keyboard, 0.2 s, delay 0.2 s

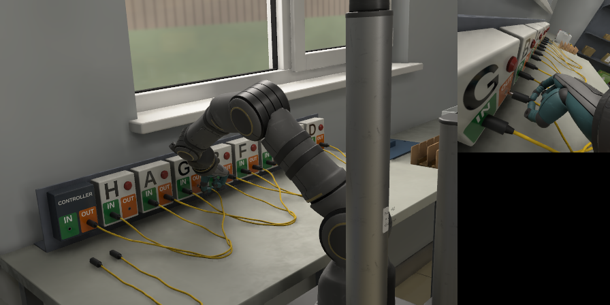R -71 442 1283, -25 91 33, 81 1 59, 0, tips 14 30 90, 17 44 91, 6 37 53. Base. Camera 487, -2 25 97, 100 6 0

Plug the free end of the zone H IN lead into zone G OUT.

> a7 w3
